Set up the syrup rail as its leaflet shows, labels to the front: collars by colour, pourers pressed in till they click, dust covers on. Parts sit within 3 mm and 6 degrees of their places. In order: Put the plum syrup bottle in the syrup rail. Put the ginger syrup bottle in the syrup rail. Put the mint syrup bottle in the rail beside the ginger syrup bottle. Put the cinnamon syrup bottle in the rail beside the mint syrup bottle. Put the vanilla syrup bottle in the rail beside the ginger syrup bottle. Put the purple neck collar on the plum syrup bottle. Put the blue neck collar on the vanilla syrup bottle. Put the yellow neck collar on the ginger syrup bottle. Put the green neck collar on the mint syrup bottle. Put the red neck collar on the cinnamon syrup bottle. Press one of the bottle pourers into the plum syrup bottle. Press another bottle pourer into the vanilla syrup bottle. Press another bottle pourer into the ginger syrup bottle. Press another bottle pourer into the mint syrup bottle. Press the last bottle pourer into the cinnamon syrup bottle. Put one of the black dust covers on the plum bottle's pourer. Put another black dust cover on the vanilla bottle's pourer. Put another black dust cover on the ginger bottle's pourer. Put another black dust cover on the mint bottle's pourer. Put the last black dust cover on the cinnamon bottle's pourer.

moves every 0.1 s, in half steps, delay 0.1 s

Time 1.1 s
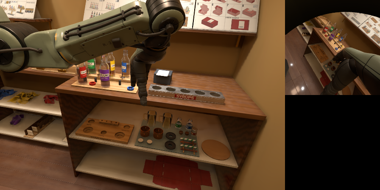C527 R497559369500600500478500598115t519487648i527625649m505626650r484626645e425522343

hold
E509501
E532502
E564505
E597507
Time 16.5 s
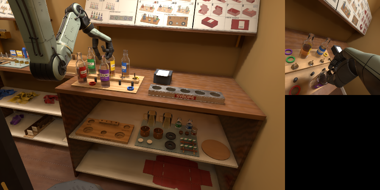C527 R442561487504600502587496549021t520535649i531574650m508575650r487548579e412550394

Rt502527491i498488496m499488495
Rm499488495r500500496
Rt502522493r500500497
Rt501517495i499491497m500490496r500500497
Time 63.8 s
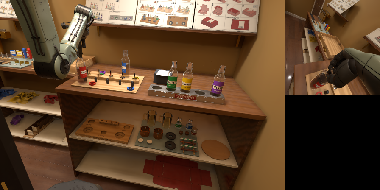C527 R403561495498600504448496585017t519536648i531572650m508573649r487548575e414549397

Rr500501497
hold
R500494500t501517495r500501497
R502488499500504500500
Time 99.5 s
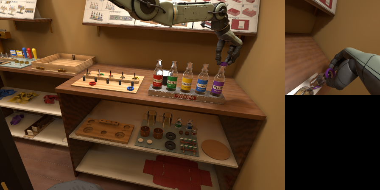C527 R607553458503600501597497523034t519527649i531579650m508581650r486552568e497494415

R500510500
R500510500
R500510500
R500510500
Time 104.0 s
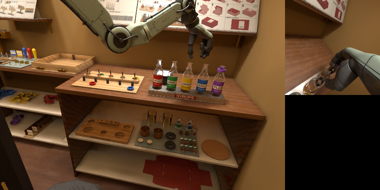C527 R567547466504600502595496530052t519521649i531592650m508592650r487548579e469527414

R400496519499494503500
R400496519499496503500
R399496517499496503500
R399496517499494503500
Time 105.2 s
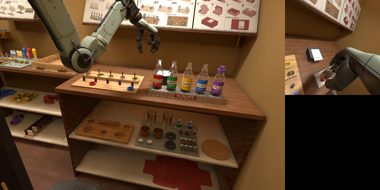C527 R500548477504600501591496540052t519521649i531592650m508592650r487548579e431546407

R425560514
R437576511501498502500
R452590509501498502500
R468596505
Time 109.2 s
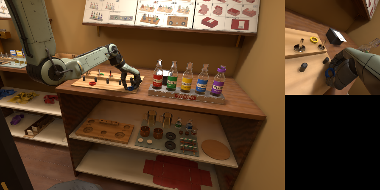C527 R483604480502600501590497543033t519528649i531580650m508581650r487548575e414550387

Rr500500497
Rr500501497
Rr500501497
R500492500
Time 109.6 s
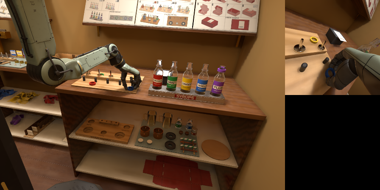C527 R483604480502600501590497543033t519528649i531580650m508581650r487549572e414550387

R500478500r500501497
R500454500
R500428500
R503408501r500502499
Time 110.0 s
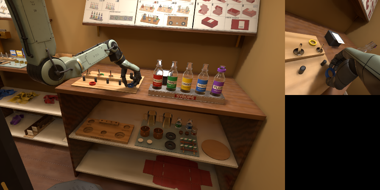C527 R483594480503600502590497543033t519528649i531580650m508581650r486550568e415550387

R506398499
R515396498
R526398496
R540404493
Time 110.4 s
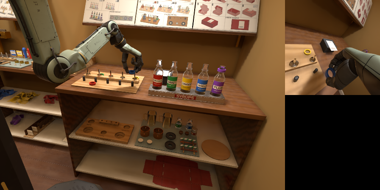C527 R486571479503600502590496543033t519528649i531580650m508581650r486552568e419550393

R555410491
R570422489
R584436485
R593452485
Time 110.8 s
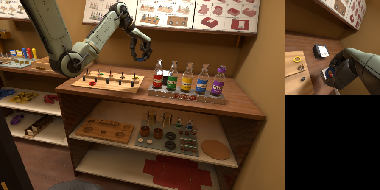C527 R499556477503600502590497543033t519528649i531580650m508581650r486552568e426548402

R599464484
R604476483499502498500
R604484483t500515497
R604488483
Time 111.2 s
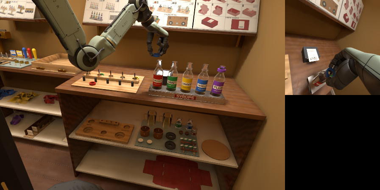C527 R524548473502600501590498543033t519528649i531580650m508581650r486552568e444541410

R604490480
R604490480
R604490483
R604492483
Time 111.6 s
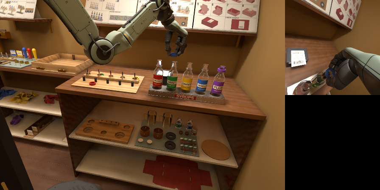C527 R547546469502600501590498543033t519528649i531580650m508581650r486552568e459534412

R605494482501502497500
R605498482
R604504483
R598512485
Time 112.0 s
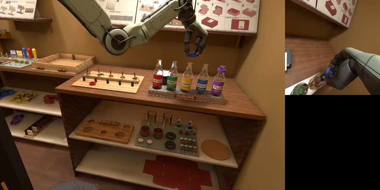C527 R571546465502600501591498542033t519528649i531580650m508581650r486552568e474523413

R588524488
R564530490
R533530497
R512522500
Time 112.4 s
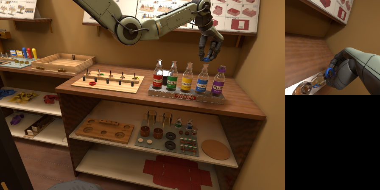C527 R586551462502600501591498542033t518528649i531580650m508581650r486552568e482516412

hold
R497504502
R498502501
hold
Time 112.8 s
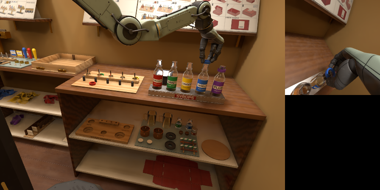C527 R586553463503600501591497542033t518528649i531580650m508581650r486552568e482516412

hold
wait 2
R498502501
R500506500
R500510500
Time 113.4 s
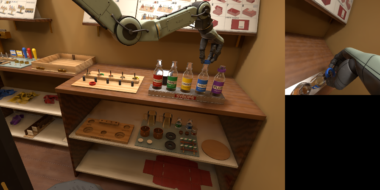C527 R586553463503600501591497542033t518528649i531580650m508581650r486552568e482517412

R500510500
R500510500
R500510500
R500510500
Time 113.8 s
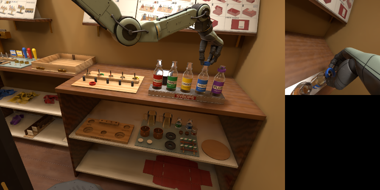C527 R586555463503600501591497542033t518528649i531580650m508581650r486552568e481517412

R500510500
R500510500
R498510501
R498510501
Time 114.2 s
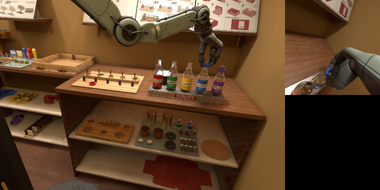C527 R586558463503600501591497542033t518528649i531580650m508581650r486552568e481517412

R500510500
R502508499
R500510500
R500510500i499493498m501493498
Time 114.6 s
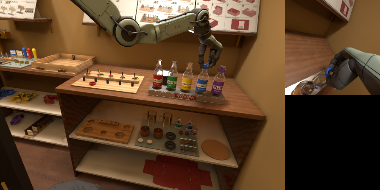C527 R586560463503600501591497542033t518528649i531580650m508581650r486552568e481518412

R500510500
R500508500
hold
hold
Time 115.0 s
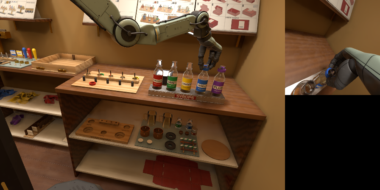C527 R586562463503600501591497542033t518528649i531580650m509581650r486552568e481518412

Rt501511498i499495499m500495498
Rt500504500i500498500m500498500
Rt500499500i500501500m500501500
hold
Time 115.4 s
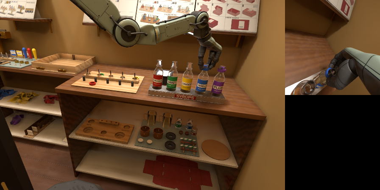C527 R586562463503600501591497542035t518527649i531580650m509581650r486552568e481518412

Rt500499500i500501500m500501500
Ri500501500m500501500
Rt500497500i500503500m500503500
Rt501495500i500507500m500507500r500498503
Rt501497500m500505500r500497507
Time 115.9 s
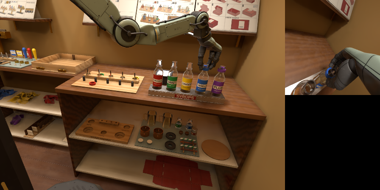C527 R586562463503600501591497542043t518523649i531584650m509586650r487551568e481518412

Rt501500500r500497508
Rt501502500r500499507
Rr500500505
Rm499500499r500500503
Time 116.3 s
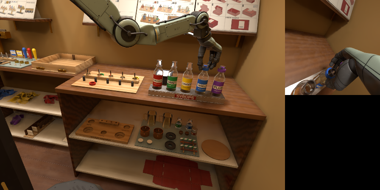C527 R586562463503600501591497542046t519524649i531588650m509588650r487549578e481518412

Ri499500500r500500502
hold
R500496500t500499500i500501500m500501500
R500484500t500497500i500503500m500503500
R500470500
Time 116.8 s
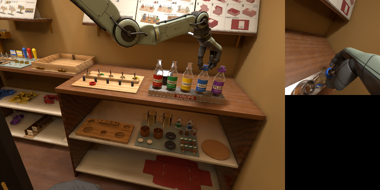C527 R586561463503600501591497542046t519523649i531589650m508589650r487549580e481518412

R498458501
R493448504
R473440518
R451442531
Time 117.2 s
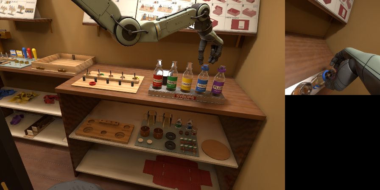C527 R585551463503600501591497542051t519521649i531591650m508591650r487549580e481517413

R431470545500498500500
R418500555
R414524555499498503500
R415536557
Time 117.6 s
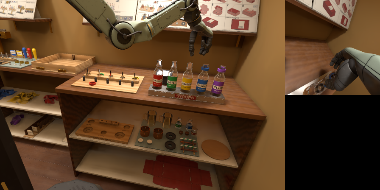C527 R569546474504600502590496543051t519521649i531591650m508591650r487549580e471524417

R417542553499498503500
R419544552498496501500
R421546551
R419546552501498502500
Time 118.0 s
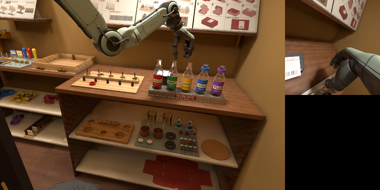C527 R551555485503600501590497544051t519521649i531591650m508591650r487549580e459531419

R420546554501498502500
R422544553500498500500
R421544551500498500500
R421544551501496502500
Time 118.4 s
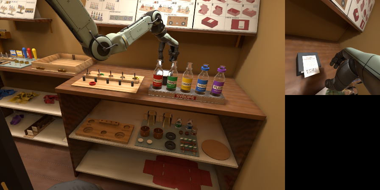C527 R533566497503600501589497545051t519521649i531591650m508591650r487549580e448536420

R421544551
R421546551500498500500
R421546551
R421546551500498500500
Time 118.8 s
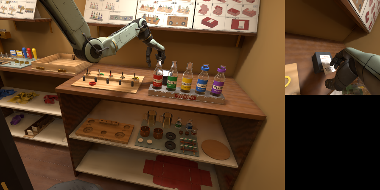C527 R517574507503600501588497547051t519521649i531591650m508591650r487549580e441538421

R424546552
R424548549501498502500
R430546546501496502500
R437542539
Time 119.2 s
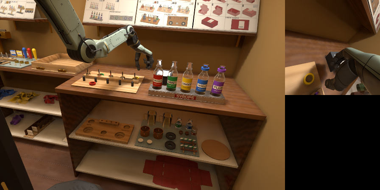C527 R500585518503600501588497548051t519521649i531591650m508591650r487549580e434539424

R456532528
R476520514
R491508505
R498502501
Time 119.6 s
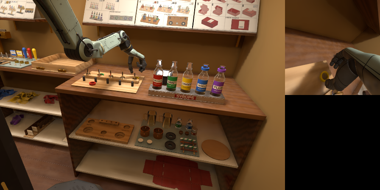C527 R489592525503600501587497549051t519521649i531591650m508591650r487549580e430539426

hold
hold
hold
R502514503
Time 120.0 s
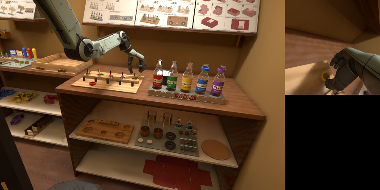C527 R489593525503600502587497549051t519521649i531591650m508591650r487549580e430539426

R504530507
R504536507
R503536505
R501536502
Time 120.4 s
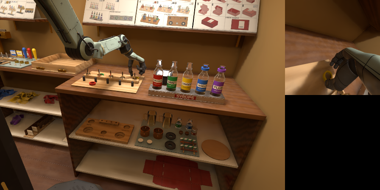C527 R490600527502600501587497549051t519521649i531591650m508591650r487549580e431538428

R499532498
R499518498
hold
R500502500
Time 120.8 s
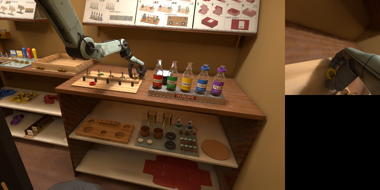C527 R490604527502600502587497549052t519521649i531591650m508591650r487549580e431537428

hold
Rt500503500i500498500m500499500
Rt500506500i500495500m500495500
Ri500495500
Rt500506500i500495500m500495500
Rt500506500i500495500m500495500
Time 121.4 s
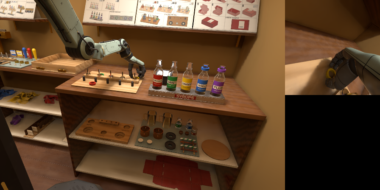C527 R490604527502600502587497549042t519525649i531586650m508586650r487549580e431537428

Ri500495500
Rt500506499i500495500m500495500
Rt500501499i500495500m500501500
Ri500495500
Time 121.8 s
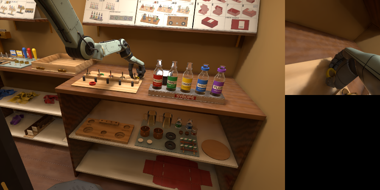C527 R490604527502600502587497549036t519527649i531580650m508584650r487549580e431537428

Rt500503500i500499500m500499500
Rt501508499i500499499m500495499r500500499
Rt501513498i499497499m500493499r500500496
Rt501515497i499495499m500493498
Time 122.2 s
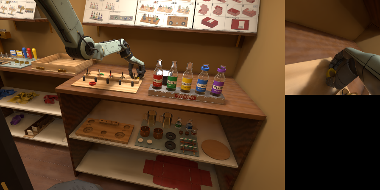C527 R490604527502600501587497549033t520529649i531578650m508584650r487549578e431537428

Rt501512498i499496499m500494498r500500496
Rt501513498i500495499m500493498r500500497
Rt501513497r500500497
Rm500492498r500501497
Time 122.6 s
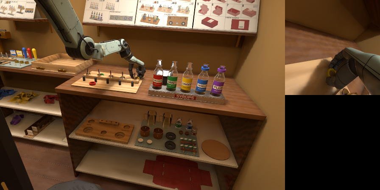C527 R490604527502600501587497549032t520530649i531578650m508584650r487549573e431537428

R500500500r500501497
R503488498
R508472493t500513497m500492497r500501497
R527456479
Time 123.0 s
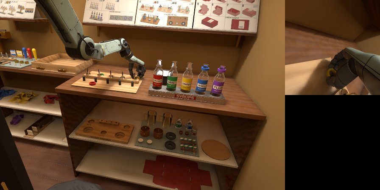C527 R491601526503600502587497549032t520530649i531578650m508584650r487550570e431538427

R546446464
R558440452r500501498
R565438448
R568440446
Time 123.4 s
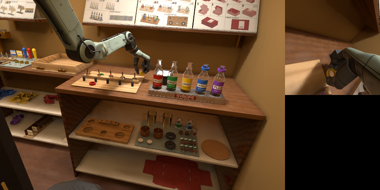C527 R503588516503600502587497549032t520530649i531578650m508584650r486551567e435540422

R568442446
R567442444
R568440446
R568442446
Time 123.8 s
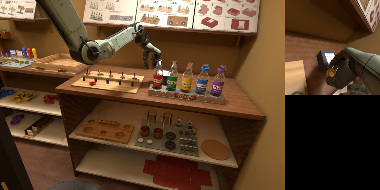C527 R518575504502600502587497549032t520530649i531578650m508584650r486552567e441539419

R567442444
R567442444500502500500
R568440446
R568442446
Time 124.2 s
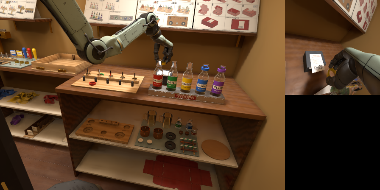C527 R533562492502600502587497549032t520530649i531578650m508584650r486552567e449537417

R570442445
R569444443
R571446442497502499500
R574456440
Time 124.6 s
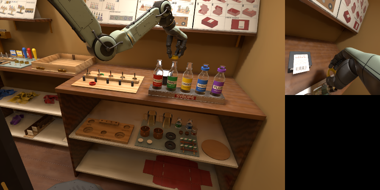C527 R549550479503600501588497548032t520530649i531578650m508584650r486552567e460532416

R574468440
R564498446
R552526458
R530536476
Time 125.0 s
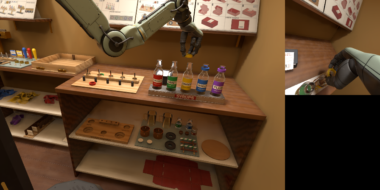C527 R563549467502600501588498548032t519530649i531578650m508584650r486552567e469528412

R509528492
R500516500
hold
R498502501
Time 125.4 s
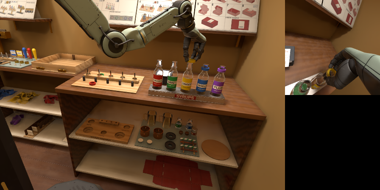C527 R565552466503600501588497548032t519530649i531578650m508584650r486552567e468529411

hold
hold
hold
Rt501512497m499491497
R498502504
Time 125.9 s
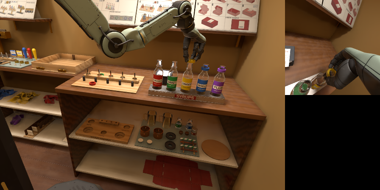C527 R565553466503600501588497548032t520530649i531578650m508584650r486552567e468529411

R496506505
R496508505
R498508504
R498510501
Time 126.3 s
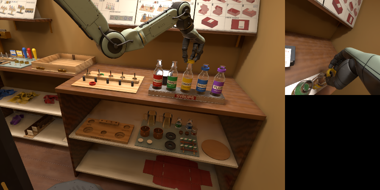C527 R564554467503600501588497548031t520530648i531577650m508584650r486552567e467529411

R500510500
R500510500
R500510500
R500512500
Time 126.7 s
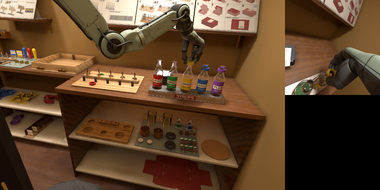C527 R564557467503600501588497548031t520530648i531576650m508584650r486552567e467530411

R500510500502500499500
R500510500
R500510500
R500510500
